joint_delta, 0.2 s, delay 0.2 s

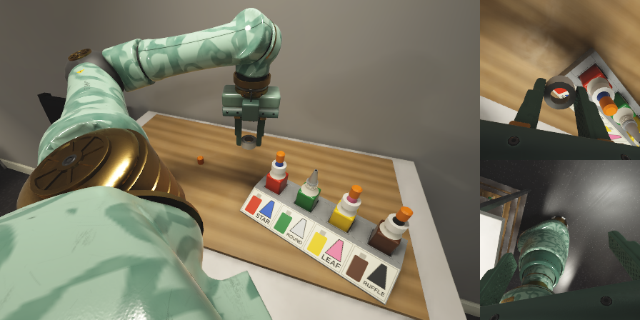R joints 144 70 -113 123 -109 122 -158, 366 -319 267, 0 1 -100, -22 -98 0, 110. L joints 112 97 -92 126 141 -128 136, 321 442 181, -1 1 -100, 87 -49 -1, 34. Torso joints 314. Base. Head 63 42. Camera 113 75 497, 33 66 -67, 89 -45 0

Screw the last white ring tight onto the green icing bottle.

R499501500500500499500500 L484312513468503547621491
